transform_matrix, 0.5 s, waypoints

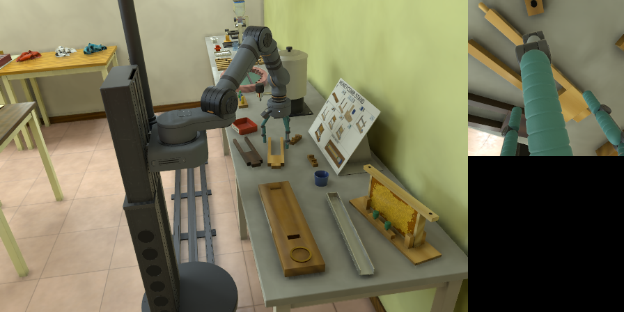R 481 285 56, 0 -1 -100, 97 -23 0, 118. Base. Camera 169 -1244 865, 6 87 -49, 99 -10 -7
matrix: 0.225 0.974 -0.001 0.481 0.974 -0.225 -0.009 0.285 -0.009 0.001 -1.000 0.056; gripper: 0.118
base: 0.000 0.000 0.000

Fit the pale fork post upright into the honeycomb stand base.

matrix: 0.193 0.981 0.006 0.478 0.981 -0.193 0.002 0.289 0.003 0.006 -1.000 0.014
